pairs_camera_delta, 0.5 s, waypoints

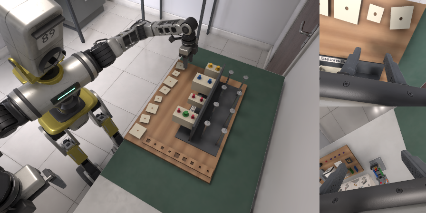R -280 225 458, 0 55 83, 67 -62 41, 110. L 148 -229 1044, 9 60 80, 53 -71 47, 47. Base. Camera 877, 0 -55 -83

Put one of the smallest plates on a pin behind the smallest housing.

R: position x=+0 y=+0 z=+0 | L: position x=-56 y=+24 z=+80 rotation rx=-2.1 ry=+3.9 rz=+0.6 | base forward=+0 left=+0 turn_left=+0.0
